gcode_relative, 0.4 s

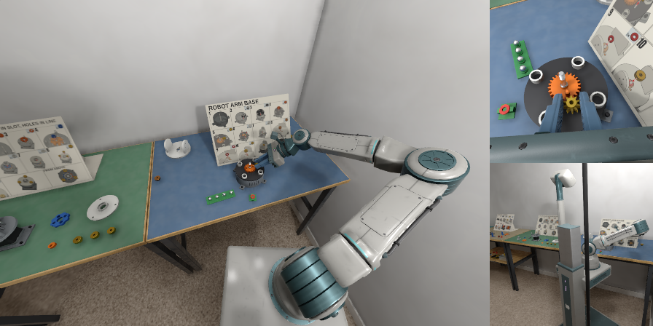R 506 112 83, -2 77 -64, 100 3 0, 22. Base. Head 2 48. Camera 2 153 643, 67 2 -74, 4 -100 0

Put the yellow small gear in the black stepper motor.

G91 G1 X0.1 Y-0.1 Z-6.3 A0.0 B0.0 C0.0 S13.5
